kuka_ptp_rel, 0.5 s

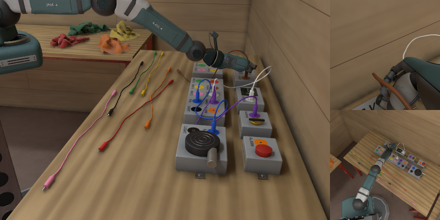R joints 33 79 46 -14 72, 806 -446 84, 88 11 -47, 13 -99 1, 0, tips 18 37 106, 20 52 108, 7 44 64. Torso joints 682. Base. Camera -120 -1151 481, 53 71 -46, 81 -59 0

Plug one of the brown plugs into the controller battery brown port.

PTP_REL {A1 0.03, A2 0.60, A3 -0.13, A4 -0.44, A5 -0.01}
SET_thumb({thumb_x 0.3, thumb_y 1.1, thumb_z -1.2})
SET_index({index_x 0.5, index_y -1.0, index_z -1.2})
SET_middle({middle_x 0.0, middle_y 0.7, middle_z -1.0})
